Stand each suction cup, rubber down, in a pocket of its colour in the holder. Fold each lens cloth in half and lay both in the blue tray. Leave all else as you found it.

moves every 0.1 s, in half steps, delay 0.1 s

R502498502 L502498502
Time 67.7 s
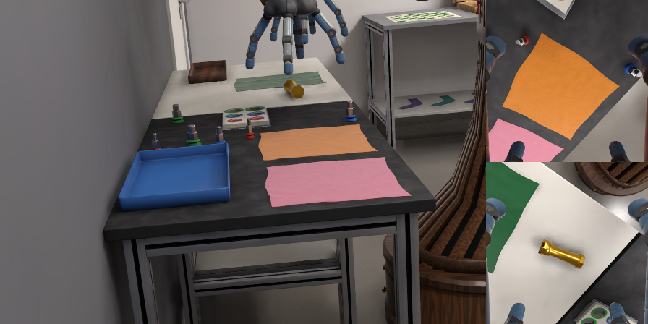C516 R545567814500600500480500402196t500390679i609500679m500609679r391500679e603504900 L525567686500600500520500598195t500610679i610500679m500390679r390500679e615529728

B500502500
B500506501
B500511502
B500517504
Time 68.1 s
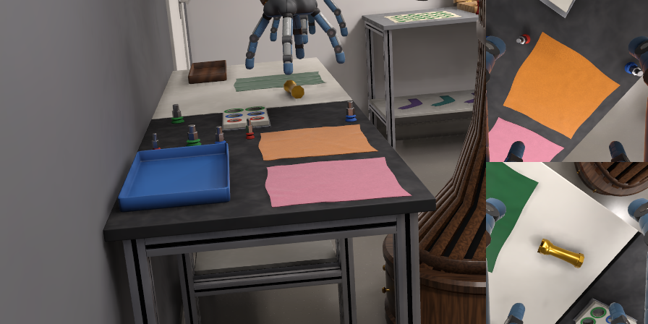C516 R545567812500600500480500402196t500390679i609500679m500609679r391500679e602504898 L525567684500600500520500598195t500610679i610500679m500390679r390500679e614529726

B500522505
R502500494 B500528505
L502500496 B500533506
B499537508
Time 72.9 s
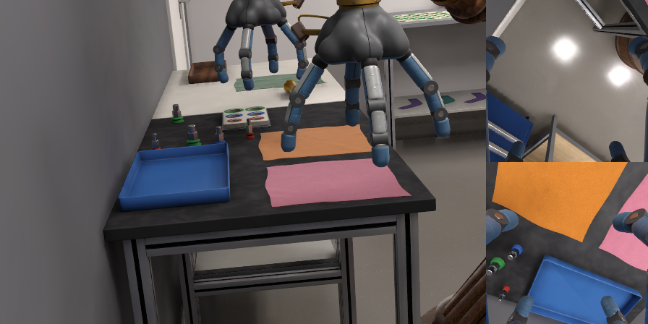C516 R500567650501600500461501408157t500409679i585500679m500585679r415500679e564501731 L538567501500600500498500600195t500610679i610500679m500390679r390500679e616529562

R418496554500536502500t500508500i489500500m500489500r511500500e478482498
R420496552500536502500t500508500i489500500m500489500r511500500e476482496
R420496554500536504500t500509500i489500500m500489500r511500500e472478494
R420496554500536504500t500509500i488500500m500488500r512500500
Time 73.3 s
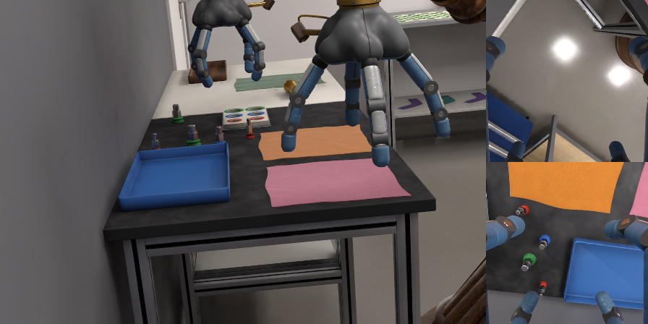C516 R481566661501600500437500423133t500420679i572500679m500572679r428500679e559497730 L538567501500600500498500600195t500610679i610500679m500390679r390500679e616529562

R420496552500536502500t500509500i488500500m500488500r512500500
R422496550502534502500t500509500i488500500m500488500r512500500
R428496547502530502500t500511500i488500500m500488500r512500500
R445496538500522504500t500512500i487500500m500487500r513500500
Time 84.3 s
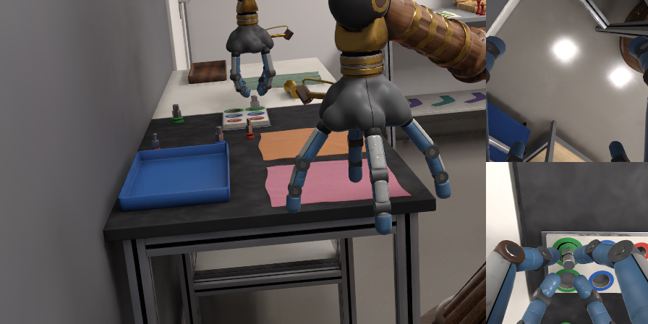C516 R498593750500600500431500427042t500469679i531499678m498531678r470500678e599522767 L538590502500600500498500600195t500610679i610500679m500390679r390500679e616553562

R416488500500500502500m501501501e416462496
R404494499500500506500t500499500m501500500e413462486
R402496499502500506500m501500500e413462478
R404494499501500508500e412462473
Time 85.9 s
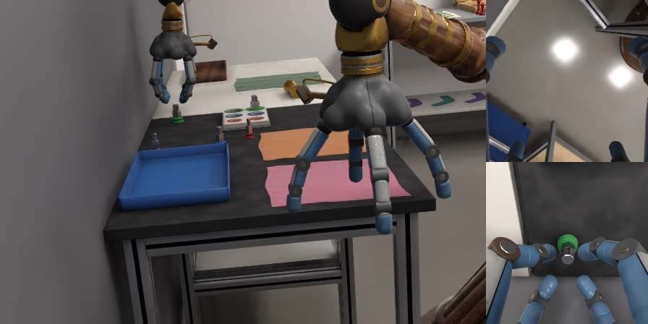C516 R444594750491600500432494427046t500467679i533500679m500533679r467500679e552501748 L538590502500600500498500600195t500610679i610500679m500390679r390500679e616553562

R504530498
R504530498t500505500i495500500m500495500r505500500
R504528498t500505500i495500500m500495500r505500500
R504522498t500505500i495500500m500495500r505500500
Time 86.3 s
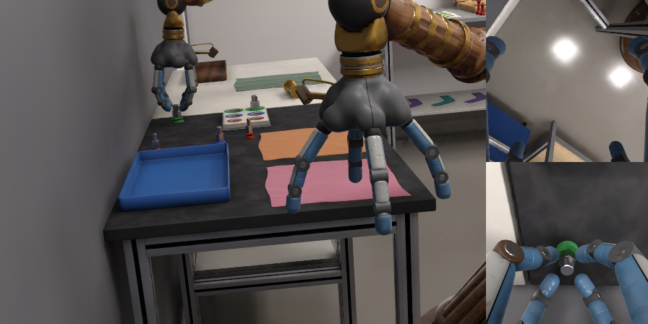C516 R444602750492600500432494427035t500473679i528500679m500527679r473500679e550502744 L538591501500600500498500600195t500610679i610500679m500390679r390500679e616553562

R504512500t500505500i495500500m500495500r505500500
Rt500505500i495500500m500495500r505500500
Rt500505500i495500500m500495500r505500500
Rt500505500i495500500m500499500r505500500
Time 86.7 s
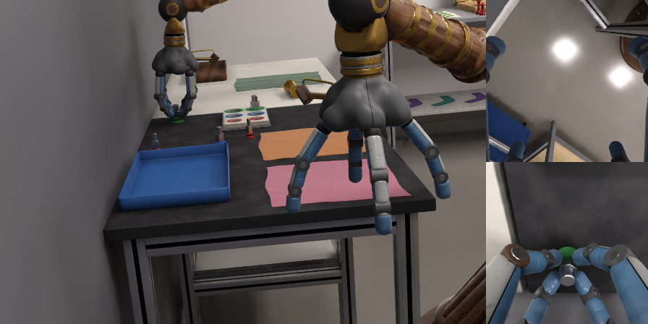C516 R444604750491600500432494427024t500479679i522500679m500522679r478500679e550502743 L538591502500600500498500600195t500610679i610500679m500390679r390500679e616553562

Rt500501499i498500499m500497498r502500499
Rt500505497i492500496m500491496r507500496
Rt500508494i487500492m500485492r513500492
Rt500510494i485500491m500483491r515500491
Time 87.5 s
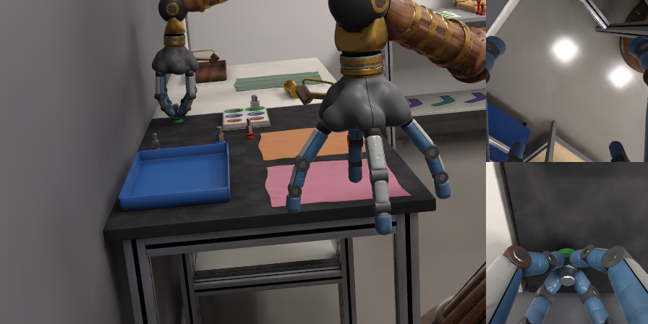C516 R444604750491600500432494427019t500481678i519499678m500519678r481500678e550502743 L538590502500600500498500600195t500610679i610500679m500390679r390500679e616553562

R504494498
R502482498
R506468498e503490516
R528458500
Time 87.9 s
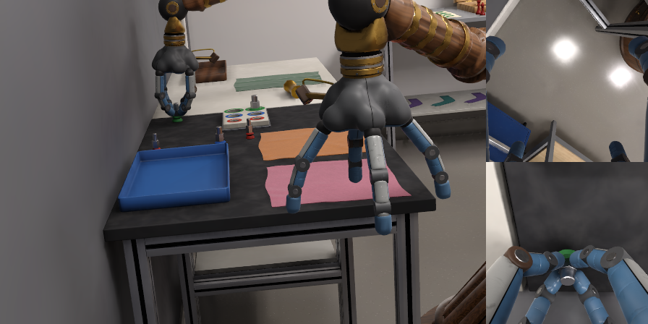C516 R444602750491600500432494427018t500482678i519499678m500519678r482500678e551502746 L538591501500600500498500600195t500610679i610500679m500390679r390500679e616553562

R552456502
R574468501
R588482500
R594494501e583540540
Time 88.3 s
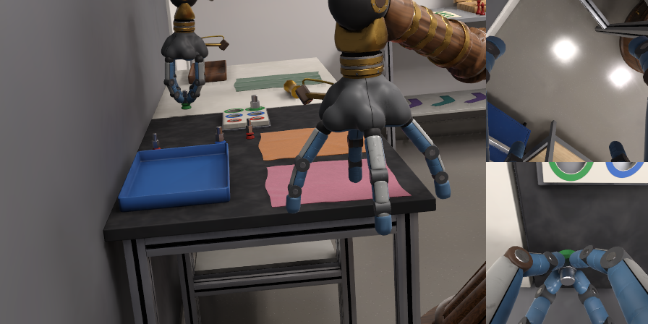C516 R456594750490600501432494427017t500482678i519500678m500519678r482500678e569510759 L538590502500600500498500600195t500610679i610500679m500390679r390500679e616553562

R594500501e582538532
R592502501e579538522
R588504500e573534515
R566508499
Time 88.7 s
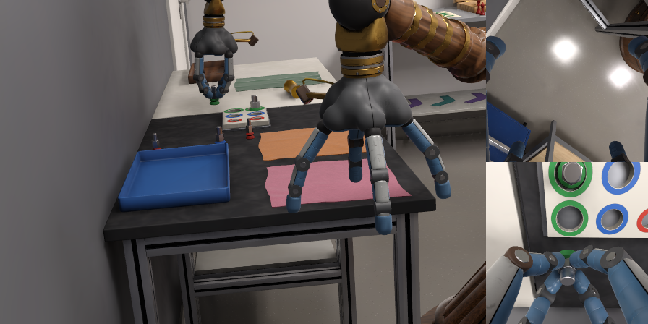C516 R476594750490599500432493427017t500482678i519500678m500519678r482500678e589519765 L538590502500600500498500600195t500610679i610500679m500390679r390500679e616553562

R542514499
R520512499
hold
R502498500
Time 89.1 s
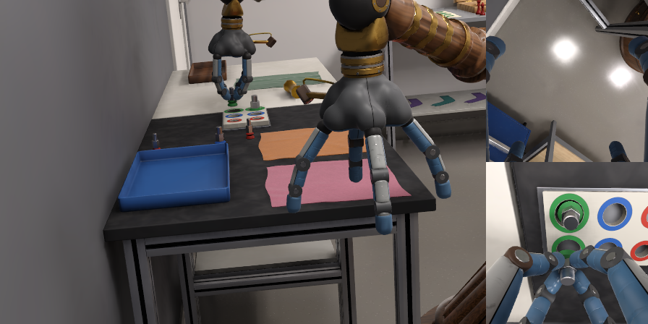C516 R484597750491600500432494427017t500482678i519500678m500519678r482500678e594522765 L538590502500600500498500600195t500610679i610500679m500390679r390500679e616553562

hold
hold
hold
R504506496
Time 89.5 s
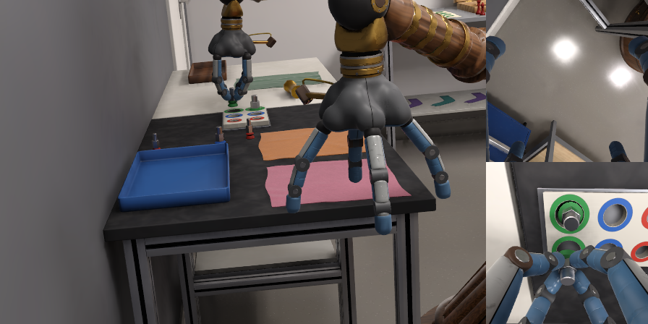C516 R484596750491600500432494427017t500482678i519500678m500519678r482500678e594522765 L538590502500600500498500600195t500610679i610500679m500390679r390500679e616553562

R504514494
R504518496
R504518500m499487493r512499494
R502518500
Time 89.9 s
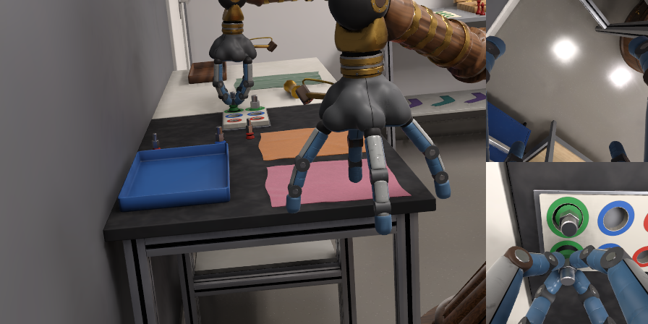C516 R485601750491600500432494427017t500482678i519500678m500519678r482500678e594523764 L538591502500600500498500600195t500610679i610500679m500390679r390500679e616553562

R502516498
hold
R502500498
hold
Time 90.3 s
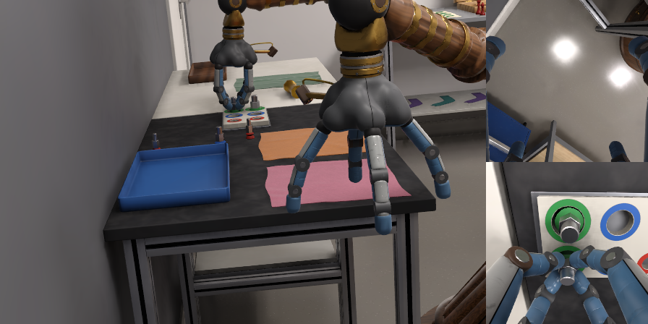C516 R484603750491600500432494427017t500482678i519500678m500519678r482500678e594524763 L538590502500600500498500600195t500610679i610500679m500390679r390500679e616553562

hold
Rt500504498i494501497m500494497r506500497
Rt500501500i499500500m500499500r501500500
Rt500499500i501500500m500501500r499500500
Rt500498500i502500500m500501500r498500500
Rm500501499
hold
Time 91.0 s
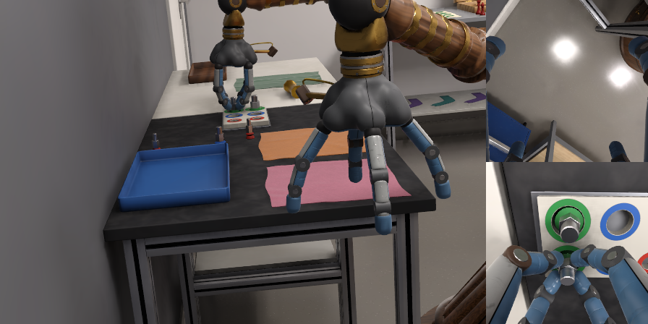C516 R484603750491600500432494427023t500479678i521500678m500522678r479500678e594524763 L538590502500600500498500600195t500610679i610500679m500390679r390500679e616553562

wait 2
R502492498t500495500i505500500m500505500r495500500
R502480498t500493500i507500500m500507500r494500500
R502464500
R502446500m500503501
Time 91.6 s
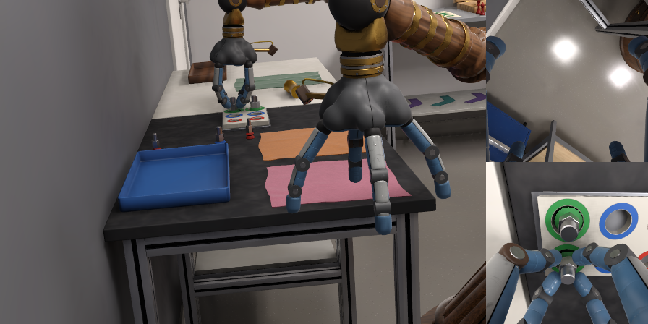C516 R484600750491600500432494427033t500474678i526500678m500526678r475500678e594523764 L538590502500600500498500600195t500610679i610500679m500390679r390500679e616553562

R505448484e493486512
R509464455r499500500e492496501
R513482427e489508485
R515492409500500498500
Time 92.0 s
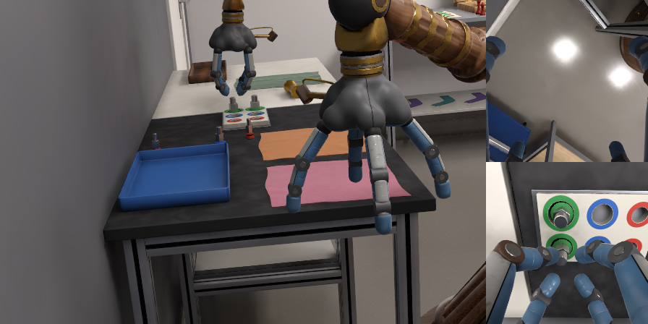C516 R486591743491600500432494427037t500473678i528500679m500528679r473500678e594523764 L538590502500600500498500600195t500610679i610500679m500390679r390500679e616553562

R517496403500500496500
R519498401500500494500
R517498405500500496500
R517500405498500496500e472510470
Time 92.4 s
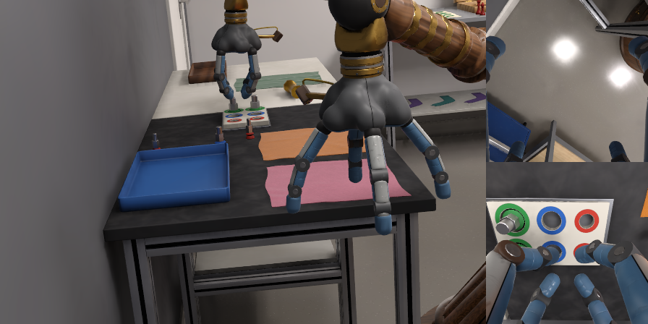C516 R489590722494600501431496427036t500473678i528500679m500528679r472500678e591527757 L538591501500600500498500600195t500610679i610500679m500390679r390500679e616553562

R517500403498500494500
R517500405
R517502405500498496500
R517504409500498496500
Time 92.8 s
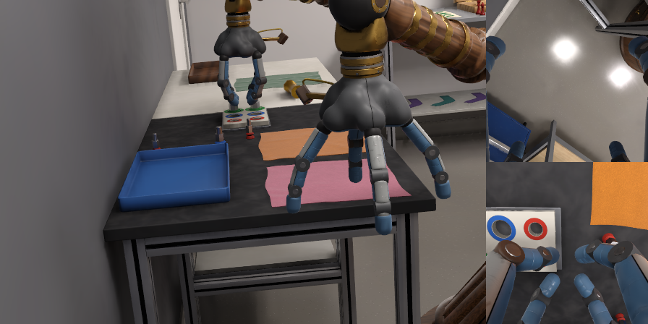C516 R493591701497600500431498428036t500473678i528500679m500528679r472500678e585529749 L538591501500600500498500600195t500610679i610500679m500390679r390500679e616553562

R513510427500500496500
R509518457
R505516480498500498500
R502506494
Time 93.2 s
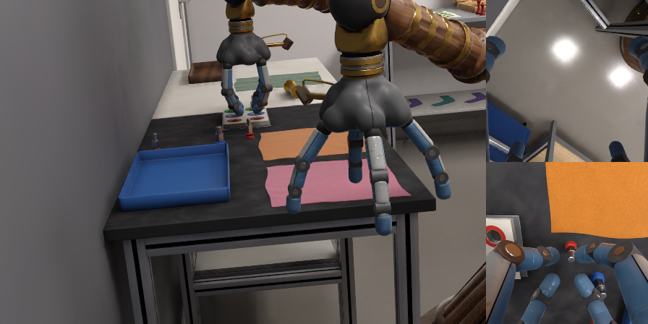C516 R495594687500600501431501427036t500473678i528500679m500528679r472500678e582531743 L538591501500600500498500600195t500610679i610500679m500390679r390500679e616553562

hold
R502500502
hold
hold
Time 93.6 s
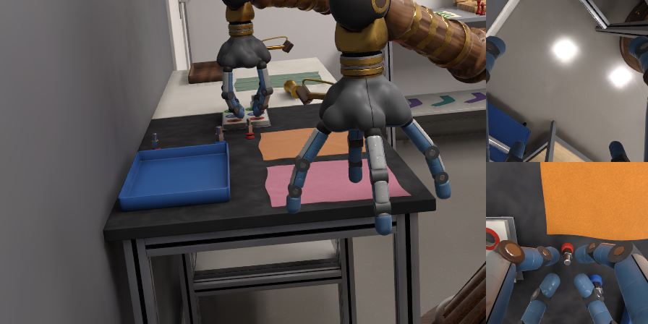C516 R495595687500600500431500427036t500473678i528500679m500528679r472500678e582531743 L538591501500600500498500600195t500610679i610500679m500390679r390500679e616553562

hold
R502498502
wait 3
R502510500t500504500i496500500m500495500r504500500e494496502
R500522500
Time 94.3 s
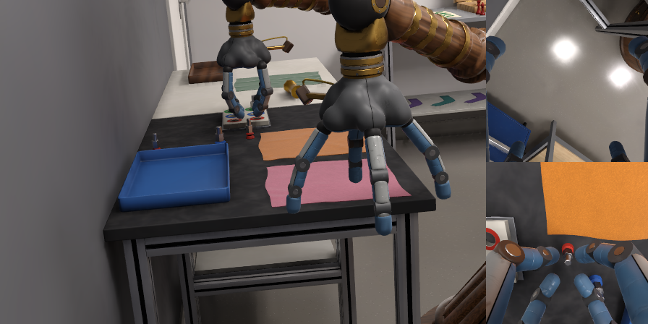C516 R495595687500600500431500427036t500473678i528500679m500528679r472500678e582531743 L538591501500600500498500600195t500610679i610500679m500390679r390500679e616553562

R500528500t500504500i496500500m500495499r504500500
R502530498t500504500i495500500m500494499r504500500
R502528500t500504500m500495500r504500500
R502524500t500504500i495500500m500496500r504500500
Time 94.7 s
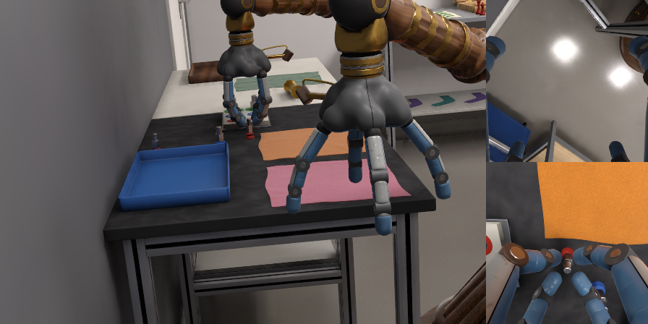C516 R495601687500600500431501427024t500478678i523500679m500522678r477500679e583532742 L538591501500600500498500600195t500610679i610500679m500390679r390500679e616553562

Rt500504500i495500500m500496500r505500500
R502502500t500504500i495500500m500495500r505500500
Rt500504500i495500500m500495500r505500500
Rt500499500i495500500m501500500r505500500
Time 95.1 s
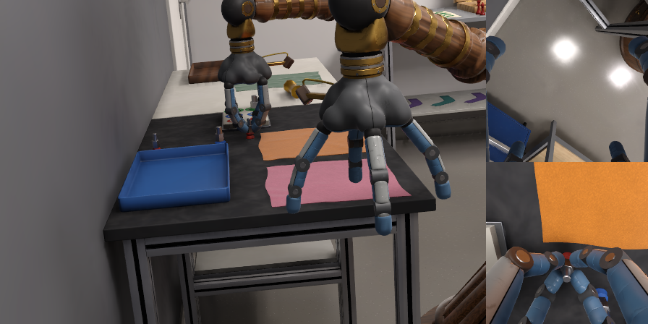C516 R495604687500600500431500427015t500483679i518500679m500518679r482500679e583533741 L538591501500600500498500600195t500610679i610500679m500390679r390500679e616553562

Rt500502499i496500498m500496498r504500498
Rt500506496i491501494m500490494r509500494
Rt500510495i486501491m500485491r514500491
Ri486501491m500485491
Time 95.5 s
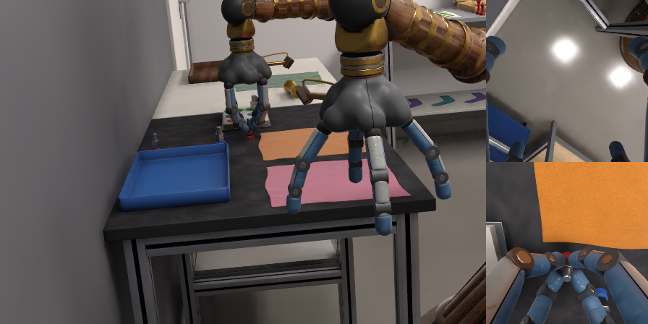C516 R495604687500600500431500427013t500484678i516499679m500516679r484500679e583533741 L538591501500600500498500600195t500610679i610500679m500390679r390500679e616553562

Rm500486492
Ri487501493
hold
hold
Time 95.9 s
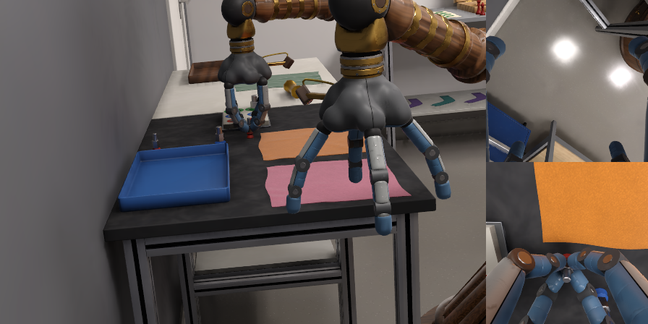C516 R495604687500600500431500427011t500485678i515499678m500515678r485500678e583533742 L538591501500600500498500600195t500610679i610500679m500390679r390500679e616553562

R502480502
R501462508
R493456536
R483460565
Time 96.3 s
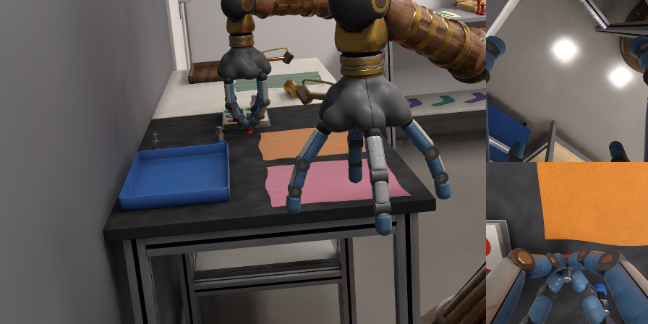C516 R494599688500600500432500427011t500485678i515499678m500515678r485500678e583531744 L538591501500600500498500600195t500610679i610500679m500390679r390500679e616553562

R476474586e493472540
R473490594e495472540
R473496594e496476534
R475502588e496478526
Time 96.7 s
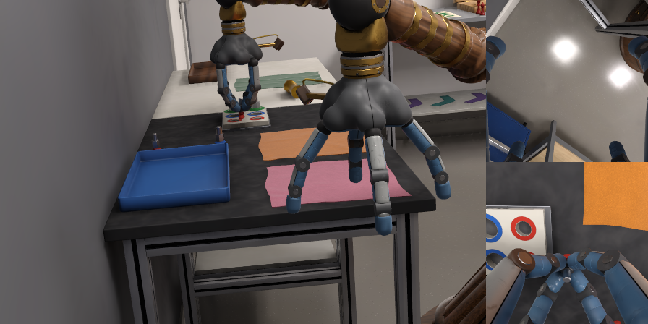C516 R489594707500600500431500427011t500485678i515499678m500515678r485500678e583526752 L538591501500600500498500600195t500610679i610500679m500390679r390500679e616553562

R483508565e497484516
R491512537
R497508516
hold
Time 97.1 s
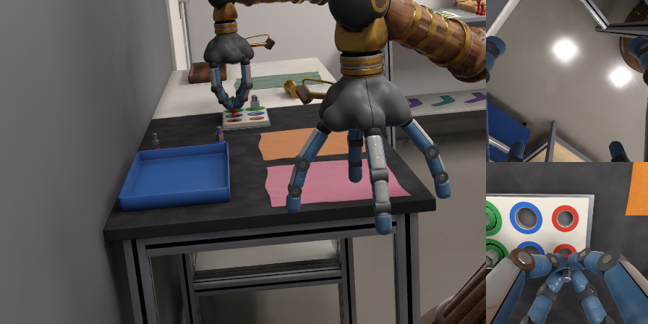C516 R485597719500600500431500427011t500485678i515499678m500515678r485500678e583524755 L538591502500600500498500600195t500610679i610500679m500390679r390500679e616553562

R502496500t500508495i489501493
hold
hold
hold
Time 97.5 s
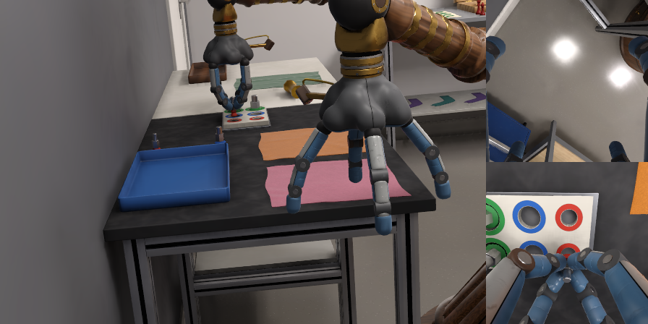C516 R485597720500600500431500427010t500485677i515499677m500515678r485500678e583524755 L538591501500600500498500600195t500610679i610500679m500390679r390500679e616553562

R502508498
R502514496
R502518496
R502518498
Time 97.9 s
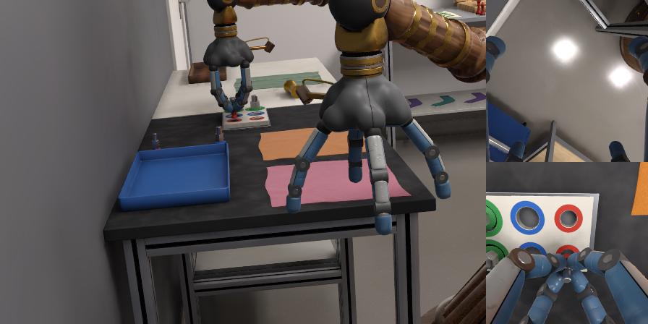C516 R485599719500600500431500427010t500485677i515499677m500515678r485500678e583525754 L538591501500600500498500600195t500610679i610500679m500390679r390500679e616553562

R502518500
R502516500
Ri489502495r512499494
hold
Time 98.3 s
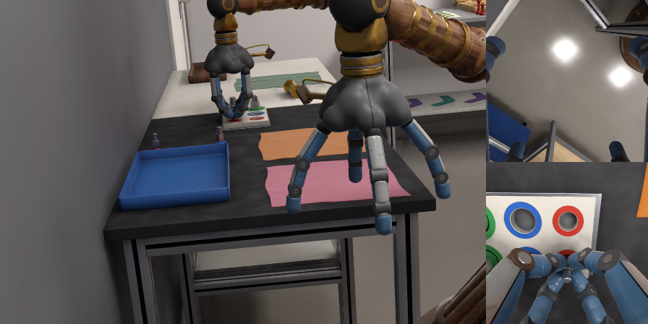C516 R485603719500600500431500427010t500485677i515499677m500515678r485500678e583526753 L538591501500600500498500600195t500610679i610500679m500390679r390500679e616553562

hold
Rt500506497i491501496m500490495r509499495
R502500500t500502499i497500498m500496498r503500498
Rt500499500i501500500m500501500r499500500
Rt500499500i501500500m500501500r499500500
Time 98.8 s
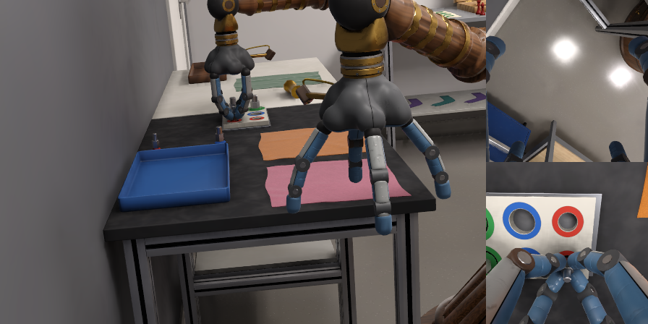C516 R485603719500600500431500427014t500483678i517499679m500517678r483500678e583526753 L538591501500600500498500600195t500610679i610500679m500390679r390500679e616553562

Rt500498500i502500500m500502500r498500500
hold
Rt500499499i501500499
hold
R502496500t500498500i502500500m500502500r498500500
R502486500t500492501i509500501m500508500r491500500
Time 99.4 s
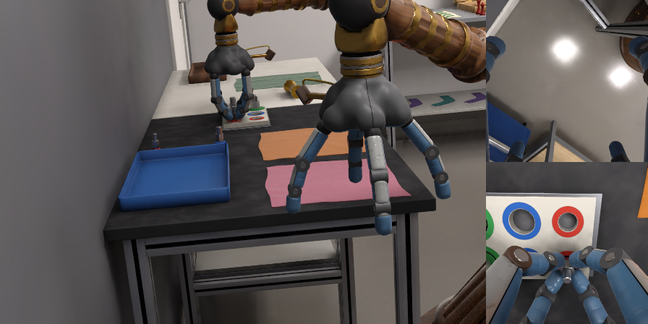C516 R485603719500600500431500427017t500482677i518499678m500518678r482500678e584526753 L538591501500600500498500600195t500610679i610500679m500390679r390500679e616553562

R502472500t500489501i511501500m500511500r488500500
R502456498t500491501i510501501m500510501r490500501
R501444492t500495501
R496454466e474486500
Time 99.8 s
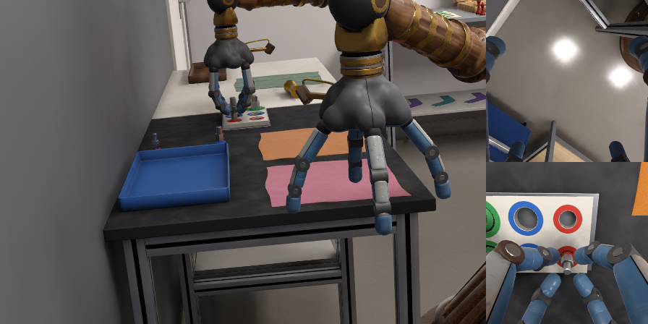C516 R485596719500600500431500427038t500471678i529500678m500528679r471500678e583524755 L538591501500600500498500600195t500610679i610500679m500390679r390500679e616553562

R491474433e461490481
R487488409t500499500r499500500e455496463
R484496397e449496452
R484498393e450496448
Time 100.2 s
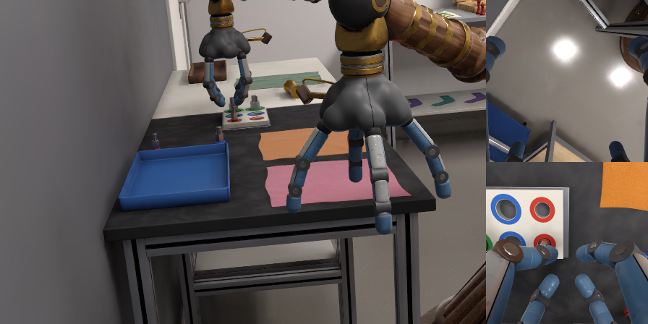C516 R482591703500600500431500427041t500470679i530500679m500530679r470500679e574523748 L538590502500600500498500600195t500610679i610500679m500390679r390500679e616553562

R486498395e450496446
R486502397e452494444
R485506405e456494445
R491514431e469496458
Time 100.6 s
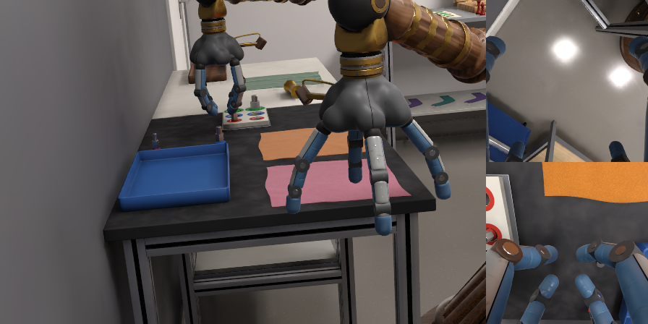C516 R478591680501600501431501427041t500470679i530500679m500530679r470500679e564522736 L538591501500600500498500600195t500610679i610500679m500390679r390500679e616553562

R495518462
R499512486
hold
hold
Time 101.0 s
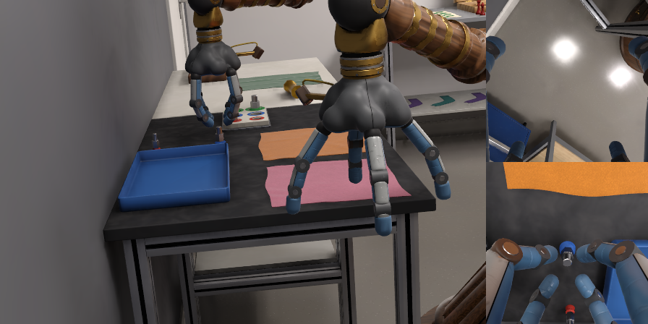C516 R477595672500600501431501427041t500470679i530500679m500530679r470500679e562522732 L538591501500600500498500600195t500610679i610500679m500390679r390500679e616553562

hold
R500510500t500503500i497500500m500497500r503500500
R500522500t500505500i495500500m500495500r505500500
R502528502i495500500m500495500r505500500
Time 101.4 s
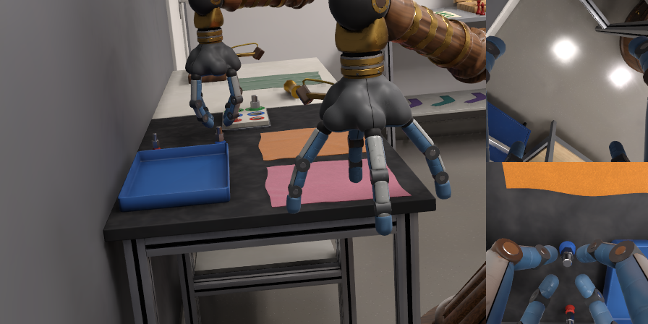C516 R477596672500600500431500427038t500471679i529500679m500529679r471500679e562522732 L538591501500600500498500600195t500610679i610500679m500390679r390500679e616553562

R502530502t500505500i494500500m500494500r505500500
R502528500t500505500i494500500m500494500r505500500
R502522500t500505500i494500500m500494500r505500500
R502512502t500505500i494500500m500494500r506500500
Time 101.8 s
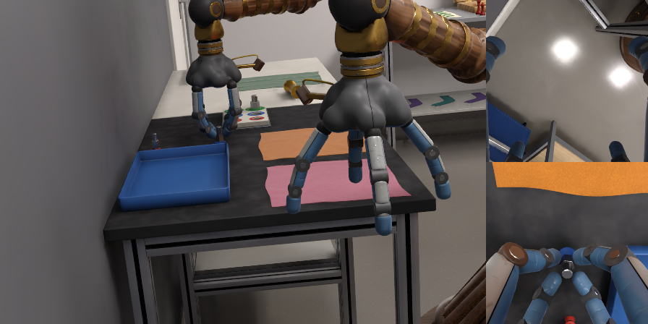C516 R477603672500600500431501427025t500478679i522500679m500522679r477500679e563524730 L538591501500600500498500600195t500610679i610500679m500390679r390500679e616553562

Rt500505500i494500500m500494500r506500500
Rt500505500i494500499m500499499r506500499
Rt500502499i495500498m500495498r504500498
Rt500505496i490500494m500489494r509500494
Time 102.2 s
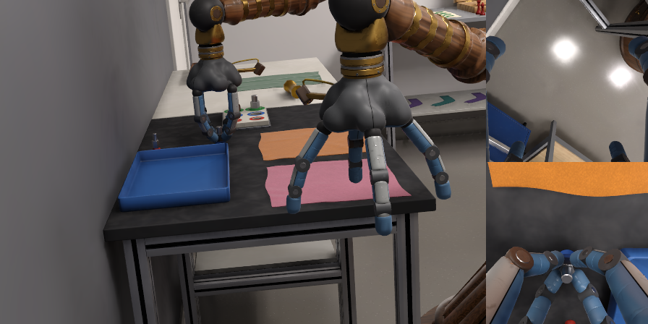C516 R477604672500600500431500427019t500482680i519500680m500520680r481500680e563524730 L538591501500600500498500600195t500610679i610500679m500390679r390500679e616553562

Rt500509494i485499491m500483491r514499491
Rt500510494i484500490m500483490r515500491
Ri485500491m500484491r514500492
Rm500485492
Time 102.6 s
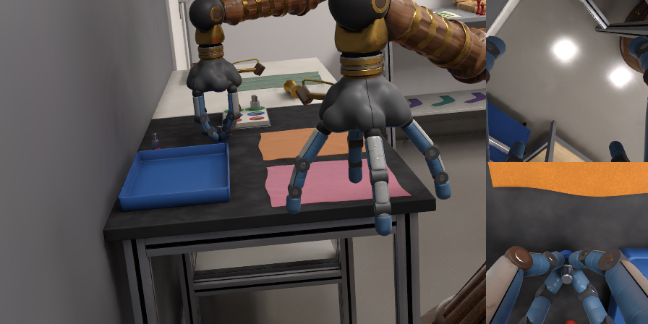C516 R477604672500600500431500427015t500482678i517500679m500517679r482500678e563524730 L538591501500600500498500600195t500610679i610500679m500390679r390500679e616553562

hold
hold
R502480500
R504460504
R512450531
